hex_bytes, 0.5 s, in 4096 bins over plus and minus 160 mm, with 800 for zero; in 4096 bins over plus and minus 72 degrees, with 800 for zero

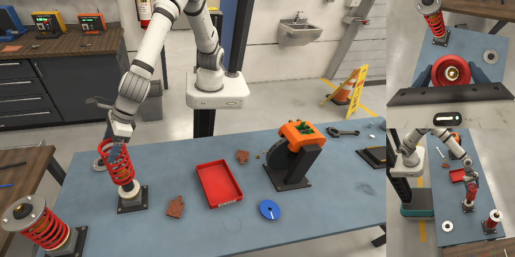R -264 455 407, -48 84 -25, -46 0 89, 81. Base. Camera 1528, 0 67 74, 100 -1 0

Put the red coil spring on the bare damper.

643802AAB800800800674800800800
